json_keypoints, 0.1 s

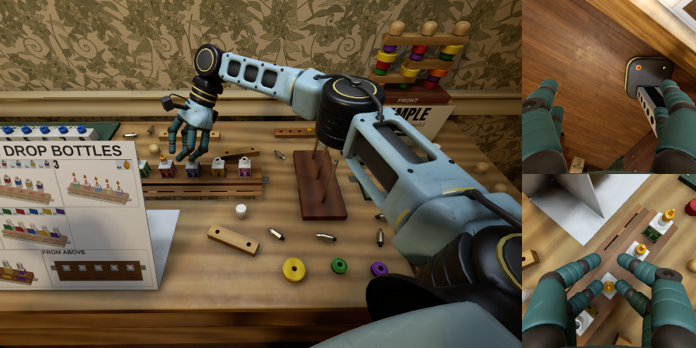R 595 -94 116, -11 56 -82, 98 19 0, 17, tips 19 -17 131, 19 17 131, -19 15 131, -19 -15 131. L 329 404 242, 0 0 -100, 0 -100 0, 112, tips 19 66 131, 19 -66 131, -19 -66 131, -19 66 131. Base. Head -30 48. Camera 122 -39 516, 58 -34 -74, -51 -86 0
{"right": {"points": [608.4, -161.3, 213.9, 576.7, -97.3, 115.7, 613.2, -90.1, 115.6], "thumb": [18.8, -16.5, 131.2], "index": [18.6, 16.9, 130.9], "middle": [-18.6, 15.2, 131.3], "ring": [-18.6, -14.9, 131.0]}, "left": {"points": [329.0, 404.1, 361.5, 328.7, 338.0, 241.7, 328.7, 469.7, 241.4], "thumb": [18.6, 66.1, 131.1], "index": [18.6, -66.1, 131.0], "middle": [-18.6, -66.1, 131.0], "ring": [-18.6, 66.1, 131.0]}, "base": [0.0, 0.0, 0.000], "head": [-0.531, 0.830]}

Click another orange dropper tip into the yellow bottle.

{"right": {"points": [604.7, -176.0, 232.7, 579.2, -109.2, 134.6, 615.0, -105.2, 134.6], "thumb": [18.8, -16.0, 131.2], "index": [18.6, 16.6, 130.8], "middle": [-18.6, 14.9, 131.3], "ring": [-18.6, -15.1, 131.0]}, "left": {"points": [328.9, 404.1, 361.5, 328.7, 338.1, 241.6, 328.7, 469.8, 241.4]}, "base": [0.0, 0.1, 0.000]}
